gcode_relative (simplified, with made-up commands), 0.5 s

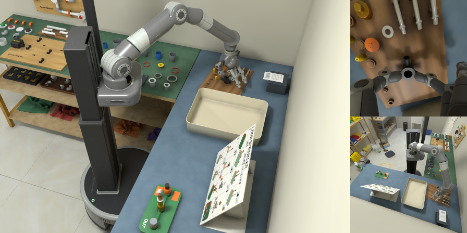R 663 322 48, 2 -3 -100, 70 -71 3, 28, tips 0 -28 157, 30 119 162, 0 24 159, -30 119 162. Base. Camera 337 -1371 1413, 0 70 -71, 100 -1 0

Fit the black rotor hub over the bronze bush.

G91 G1 X0.1 Y-0.2 Z18.8 A0.0 B0.0 C0.0 S13.2
M100 (thumb) 0.0 3.0 -0.7
M100 (index) 0.0 -7.4 5.1
M100 (middle) 0.0 -4.5 -0.8
M100 (ring) 0.0 -8.7 6.9
